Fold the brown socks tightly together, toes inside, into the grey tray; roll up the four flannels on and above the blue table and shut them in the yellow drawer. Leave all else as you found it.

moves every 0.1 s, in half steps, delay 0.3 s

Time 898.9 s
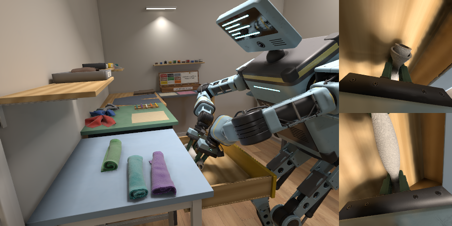C515 R519629506453586480415450482018e557555589 L526629474448585510415450483017e560554396

R506500501 L504502501
R512498502498500498510 L510500502500500502505
R514496503498500498505 L514498503500500500500
R512496502501500496506 L514500503501500496507
R506494501501500496500 L508498502501500494500
R502494500501500496507 L508500502501500494507
R504498501501500494500 L504498501501500494500
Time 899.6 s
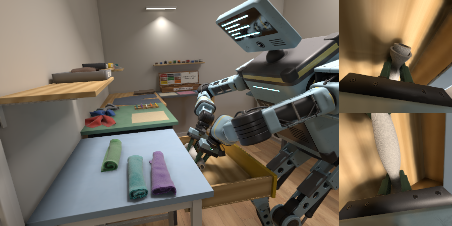C515 R521628507455587480414451482028e558555590 L527628474448585510415450482028e560554396

R504498501501500494507 L506500501501500494508
R502498500501500496500 L504498501501500496500
R502498500501500496507 L506500501501500494507
R502498500501500494500 L504500501501500494500
R502498500501500494506 L504500501502500492507
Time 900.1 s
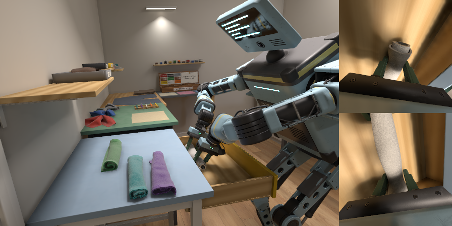C515 R522627507458589480413455482042e557554590 L528628474452587511413454482042e560554395

R502500500501500494500 L504500503502500492500
R502500500501500494507 L504502503503500495507
R502500500501500494500 L502500502503500495500
R502500500502500492506 L506502501502500492508
R502498500502500492500 L504500501502500492500
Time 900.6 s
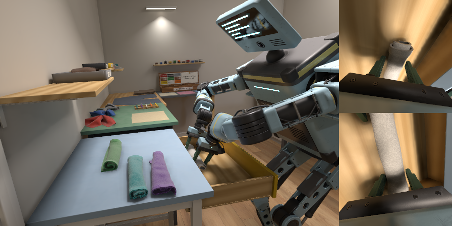C515 R523627507463591481410460482062e556552590 L529627474457589512411460481061e560553394

R502496500501500494503 L506500501501500494504
R506488501501500494500 L506490501501500494500
R508480500502500492500 L508478500502500492500
R509472498502500492500 L507470497502500492500
R507466497502500492500 L505466495502500492500
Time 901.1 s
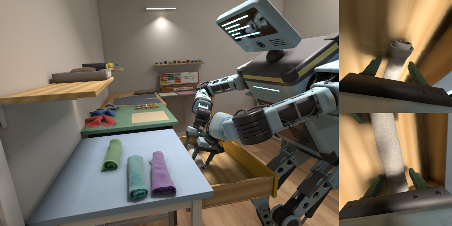C515 R523627507469593482408466481071e556552589 L530627474462592513408465481072e560553394

R505464497502500492500 L505464495502500492500
R505466495502500492503 L503464495501500494503
R504466493501500494500e489480494 L503466495501500494500
R502466490501500494500 L502466492501500494500
R502466490501500494500 L502466490501500494500
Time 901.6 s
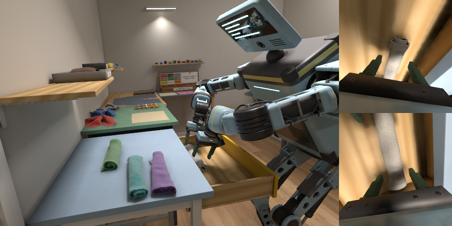C515 R525617506476596484406473481072e554547589 L532617473469594515406473480073e559548391

R502468488501500494500 L500466490501500494500
R502474490501500494500 L500474490501500494500
R500482492 L502482492
R499490496 L501492496500500498500
hold
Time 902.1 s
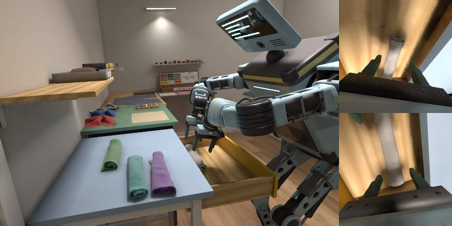C515 R526608503481597485404479480074e551543587 L533608471475595516405478480075e559543387

L500500500
hold
R500500500 L500498498
R500490492500500498500 L498488489
R498476479498500498500 L496474479498500498500
R493462462496500497500 L493460466e506466473
R492454451497498495500 L491452455497500495503
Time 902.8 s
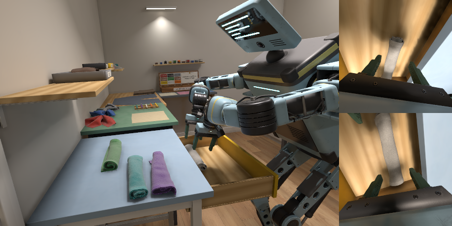C515 R526607503482597485404479480074e551543587 L533607470476596516404479480075e559543386

R489452445497498495500 L488452447497500495500
R486456440497500495500 L485456442497500495500
R482466437496500497500e466484446 L484464440497500495500
R481472435496498497500e468482447 L481470435495498497500
R476476436495498497500 L477476434495498497500
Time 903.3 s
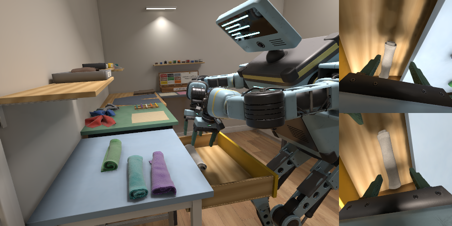C515 R524597492485597483404482480074e544540579 L531597460478597514404481480078e562535378

R473478433 L472478435
R471482433496500497500 L468482434496500497500
R468484434496500497500 L468484434495500497500
R466484436494500499500 L466484436e517486475
R464486436494500499500 L466486436496498497500e517484477
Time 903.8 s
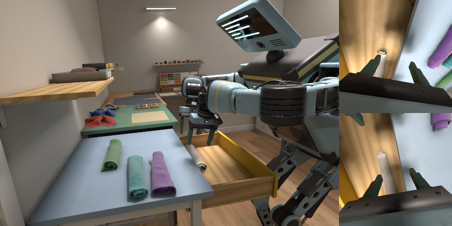C515 R518589475489597479403484480074e536536563 L525588443481598511403484480078e567530366

R464490436496498497500 L466490436496498497500
R464494436496498497497 L464496436495500497500
R462496437496500499500 L462498437
R461498439496500499500 L461500439496500499500
R459500439496500499500 L461500441494498499500
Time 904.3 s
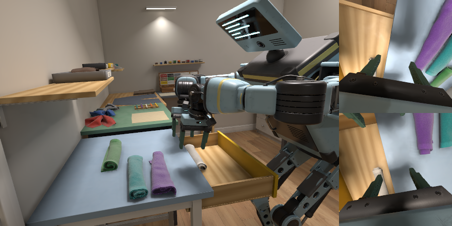C515 R509585457491597476403486480074e531535546 L516584425484598507403485480078e572527360

R458502436 L457500440
R455502440498500500500 L455502442496500497500
R452504443496500499500 L452504443496500497503
R449508451496500499500 L448508453496498499500
R449514461 L448514463e480502527
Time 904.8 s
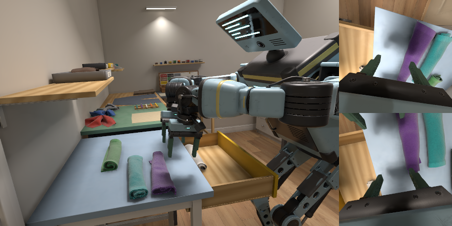C515 R498585439493596473403487480071e530536527 L505584408486599504403487480078e573528358

R457520473 L456520475498500500500
R470522488 L468520485
R484514497 L485514495
R494506499500500500500
R500500500 L500500500
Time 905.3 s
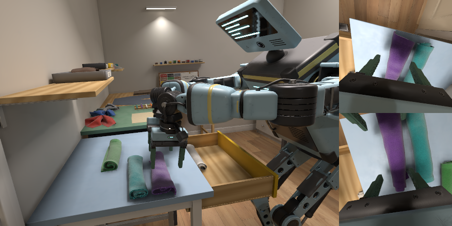C515 R486588427495596471403488480071e535537505 L492587396488599501403488480081e569529364

hold
hold
R498504500 L498506500
R496510499500500500503 L498512498
R496518499 L496520497500500498500
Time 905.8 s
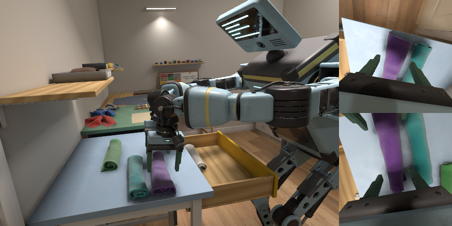C515 R484590427495596471403488480071e536537502 L490589396487599501403488480081e568531365

R496522499 L495524497
R498524500500500498500 L496526499500500498500
R498524500 L498526498
R500526498 L500526500
R500526500 L500526500
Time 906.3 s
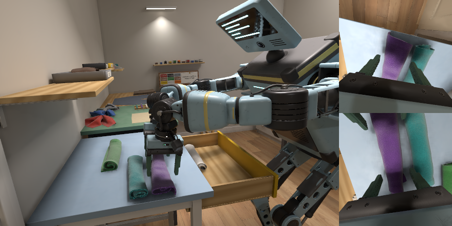C515 R483593427495596471403488480074e537539501 L489593395488599501403489480081e567533367

R500522500 L500522500
R500516500 L500514500
R500508500 L500506500
L500502500
hold
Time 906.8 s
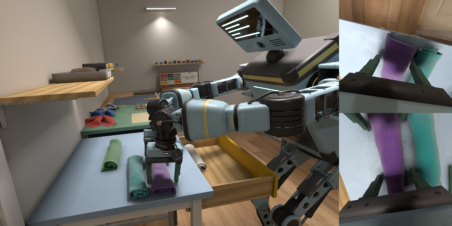C515 R483600426495596471403489480074e538542499 L489600395489599501403489480081e567537368

hold
R500500500500500500497 L500500500500500500497
hold
R500500500498500500492 L500500500500500500493
hold
R500500500500500500500
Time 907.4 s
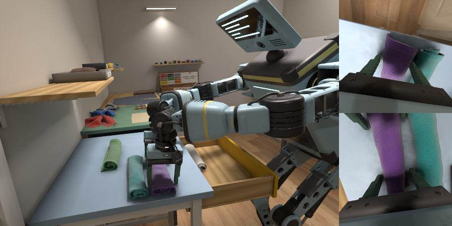C515 R483601426495596471403489480073e538542499 L489601395489599501403489480078e567537368

hold
R500500500500500500494 L500502500500500500490
L500502500500500500490
L500500500500500500504
hold
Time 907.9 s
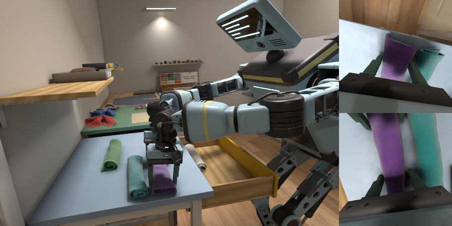C515 R483601426495595471403489480065e538542499 L489601395489599501403489480071e567537368

R500500500500500500495 L500500500500500500496
hold
R500502500
hold
hold
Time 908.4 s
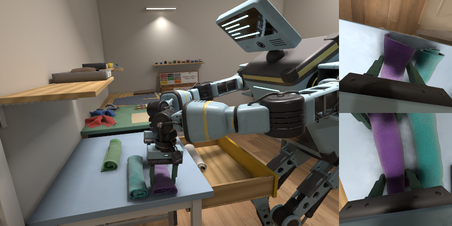C515 R483601426496595470403489480054e538542499 L489601395489599501403489480061e567537368

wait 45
R500500500500500500490 L500500500500500500492
R500500500500500500490
R500500500500500500497 L500502500
R500500500500500500504 L500502500500500500503
R500500500500500500492 L500500500500500500494
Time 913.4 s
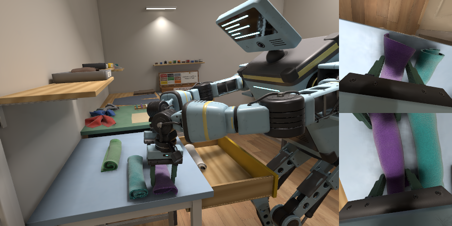C515 R483601426496595470403489480050e538543499 L489601395489599501403489480056e567537368

R500500500500500500490 L500500500500500500490
R500500500500500500497 L500500500500500500496
R500500500500500500504 L500502500500500500504
R500502500500500500493 L500502500500500500492
R500502500500500500490 L500500500500500500490
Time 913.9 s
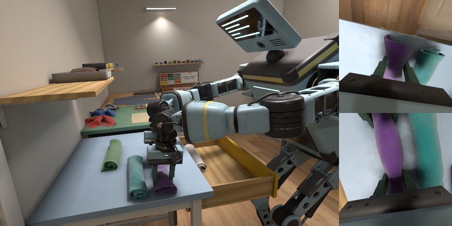C515 R483601426496595470403489480039e538543499 L489601395489599501403489480042e567537368

R500500500500500500490
R500500500500500500504 L500500498500500498503
hold
hold
hold
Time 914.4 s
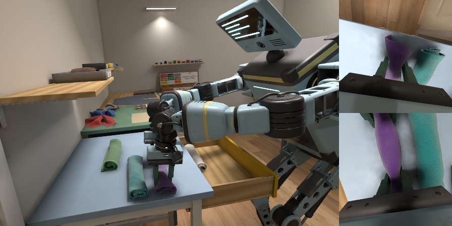C515 R483601426495595470403489480029e538543499 L489601395489599501403489480037e567537368

R500500500500500500490 L500500502500500500490
R500500500500500500490 L500502500500500500490
L500502500
R500502500500500500504 L500502500500500500503
R500502500500500500497 L500500500500500500495
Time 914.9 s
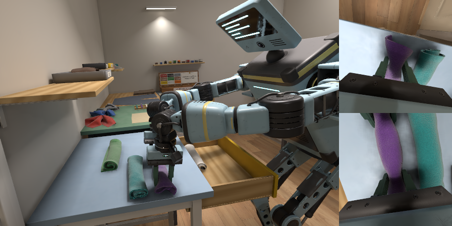C515 R483601426495595470403489480030e538543499 L489601395489599502403490480030e566537368

hold
hold
L500502500
R500500500500500500490 L500502500500500500492
R500500500500500500490
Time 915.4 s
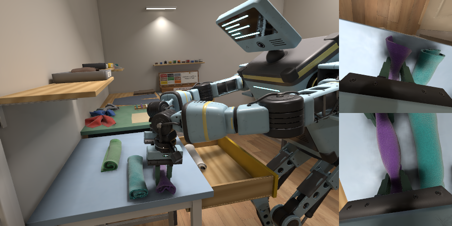C515 R483601426495595470403489480025e538543499 L489601395489599502403490480025e566537368

hold
L500502498498500500495
hold
R500504500500500500496
R500504500500500500509
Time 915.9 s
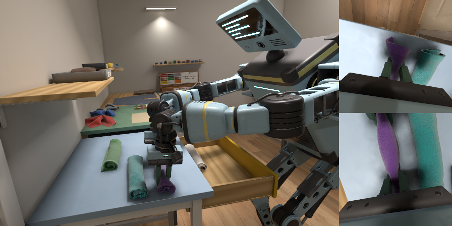C515 R483601426495595470403489480017e538543499 L489601395489599502403490480020e567537368

hold
L500504500500500500508
hold
L500502500500500500506
hold
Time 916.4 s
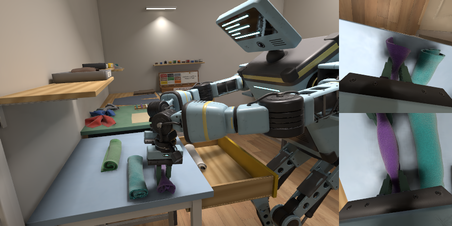C515 R483601426495595470403489480018e538543500 L489601395489599501403490480019e566537368

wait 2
R500492500502500498500 L500492498
R504480501 L504480501
R511466504 L512466502502498500508e509476484
R520460510502500502500 L521458506502498502500
R531464517501500504500 L532464513499500504500
R539476520499500504500 L539474520499500504500
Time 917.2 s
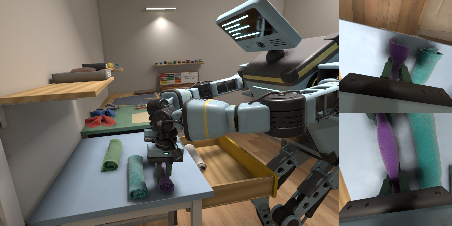C515 R484597427496596471403490480018e537541501 L490597395489599501403489480018e567535366

R542484523499500504500 L540482522499500504500
R544488523499500504500 L542488525499500504500
R544494525499500504500 L544494525499500504500
R543498527499500504500 L543498527499500504500e514490482
R543500529499500504500 L541500529499500504500
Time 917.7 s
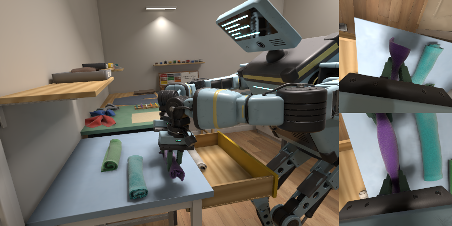C515 R493591431492595471403486480018e532539515 L499591400485599501403485480018e572531359

R543500531499500506500 L541500531499500504500
R543500531 L541500531499500506500
R541502529499500504500 L541500531
R541502529499500504500 L541502531499500504500
R541502531499500504500e502494541 L539502530499500506500
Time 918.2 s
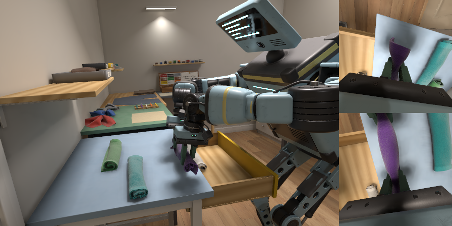C515 R505590439487595470404481480018e530539530 L511590408481598500404481480018e576530354

R541502529499500506500 L539502528499500506500
R543504527499500506500 L541504527499500504500e503494496
R544508525499500506500 L542508525499500504500
R542512523499498506500 L538512524499500506500
R540518522499498506500 L538520524499500506500
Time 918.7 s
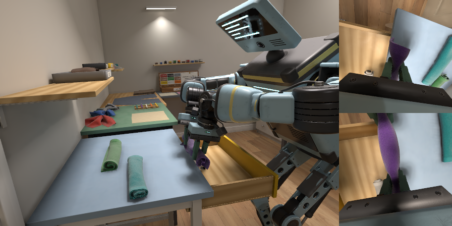C515 R517591447483593469405476481018e531538541 L522591416476597498405476480018e577530353

R540524522499500506500 L538524522499500506500
R539526520 L535526519499500506500
R537528518499500504500 L535528519499500506500
R535530517499500506500 L533532517499502506500
R536534515500500508500e505516507 L530532514499500506500
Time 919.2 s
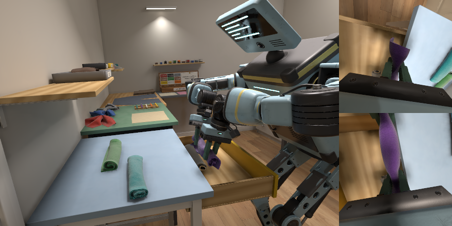C515 R529596454478592467406471481018e532542549 L533596422470595497407470480018e577532353

R534536513500500508500 L526538511499500506500
R531540510499500506500 L522540511499500506500
R527544510499500504500 L519542508499500506500
R525544509499500506500 L517544508499500506500e496526507
R521546506499500506500 L517546506499500506500e496524507
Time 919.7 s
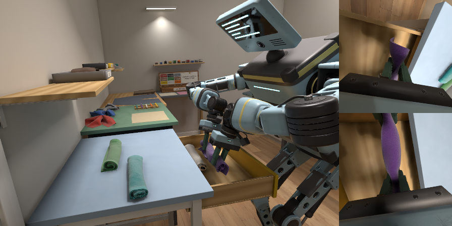C515 R538604458472590467408465481018e534546551 L540605426465594496408465481018e576537354

R519548506499500506500 L515548505499500506500
R513550505 L514550503
R510548502499500504500 L512548502499500504500
R506538501e507520497 L508540502
R502528500500498502500 L506528501500500502500
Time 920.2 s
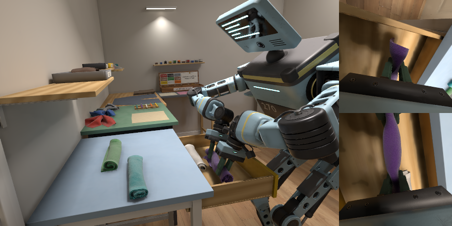C515 R544617460468588466410460481018e536556551 L545617428460592495410460481018e576545356

R500514500 L502514500500500502500
R502506500500500502500
R500500500
hold
hold
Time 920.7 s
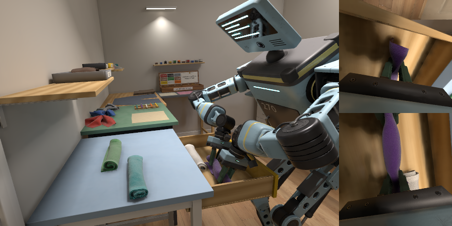C515 R545625460467588465411459481018e538561551 L547625428458591495411458481018e576552358

hold
hold
L498500500
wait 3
R500502500 L502502500
R500506500 L504506499
R502512500 L508510500
R504514501 L512512500
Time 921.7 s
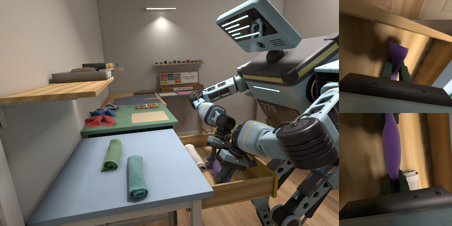C515 R545625460466587465411458481018e538562551 L546625428458591495411458481018e576552358

R504512499 L514512503
R502510498 L514510503
R504508501 L516508503
R506506501 L516506503
R506502501 L514502503
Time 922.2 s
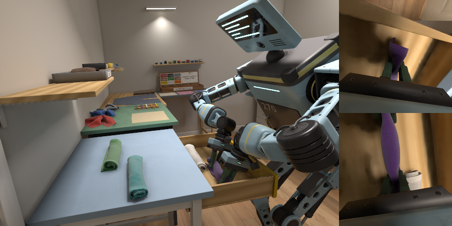C515 R545628460466587465411458481018e539563551 L549628428458591495411458481018e577554358

R504502501 L510502502
L506502501
hold
hold
hold
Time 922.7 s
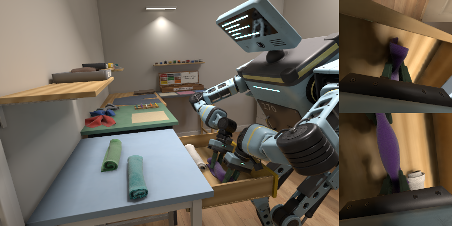C515 R547629460466587465411458481018e539565551 L553629429458591495411458481018e577556358

hold
hold
R500500502
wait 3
R508500502498500502500 L502500498
R514498503498500502504 L504500499498500500510
R512498502500500498500 L504500501498500500505
